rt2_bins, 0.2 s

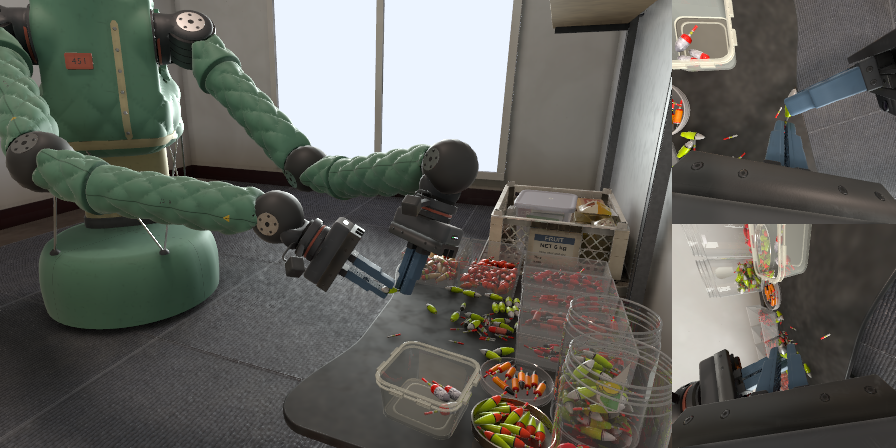R 939 454 366, 50 71 -50, -23 -45 -86, 10. L 934 495 357, 3 -37 -93, -95 -31 9, 3. Camera 1546 153 684, -90 32 -30, 34 94 -1

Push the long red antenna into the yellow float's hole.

0 128 128 128 128 128 128 255 127 129 127 128 128 128 254
